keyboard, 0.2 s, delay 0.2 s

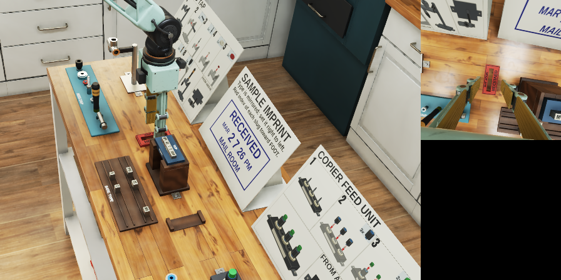R -54 1098 1321, 0 100 0, 40 0 -92, 64. Camera 1160, 7 65 75, 99 -10 0

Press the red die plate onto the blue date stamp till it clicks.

> f14 w1
